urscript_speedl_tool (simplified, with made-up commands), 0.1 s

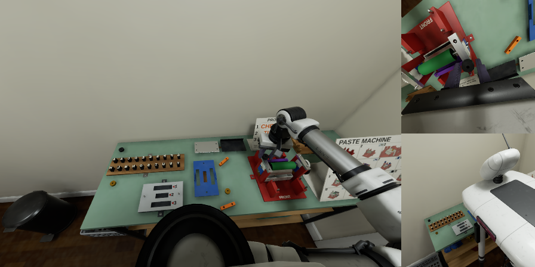R 290 506 334, 0 100 0, -99 0 17, 35. Base. Camera 656, 0 73 68, 100 0 0

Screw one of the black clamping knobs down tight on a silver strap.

speedl(in_tool([0.000, 0.000, 0.000, 0.00, 0.00, 0.06]), a=5)
rq_move(212)
set_base([0.000, 0.000, 0.00])
